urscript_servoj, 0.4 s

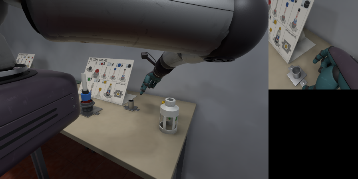R joints 65 97 78 78 -60 41 -7, 624 -99 972, -11 48 -87, 98 20 -2, 42, tips 15 8 124, 15 85 126, 7 44 74, -10 41 66, -21 39 60. Torso joints 853. Base. Camera -38 -246 1204, 91 26 -32, 28 -96 0
servoj([1.1341, 1.6886, 1.3583, 1.3530, -1.0442, 0.7233, -0.1168])
rq_move(144)
set_thumb([0.015, 0.008, 0.124])
set_index([0.015, 0.085, 0.126])
set_middle([0.007, 0.044, 0.074])
set_ring([-0.010, 0.041, 0.066])
set_little([-0.021, 0.039, 0.060])
set_torso([0.853])
set_base([0.000, 0.000, 0.0000])

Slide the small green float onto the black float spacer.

servoj([1.1518, 1.7939, 1.4808, 0.9887, -0.9218, 1.0419, -0.5559])
set_index([0.015, 0.085, 0.125])
set_middle([0.006, 0.043, 0.073])
set_base([0.000, 0.000, 0.0001])
